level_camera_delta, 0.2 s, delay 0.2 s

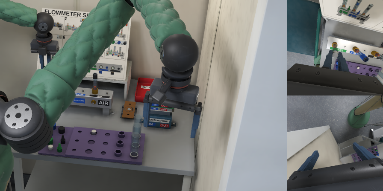R 114 707 960, 0 100 0, -96 0 28, 110. L -358 1058 1833, 1 100 0, 100 -1 -8, 18. Base. Camera 1272, 4 54 84, 100 -7 0

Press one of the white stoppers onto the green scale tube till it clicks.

R500500499500500500500 L500499498500500500511
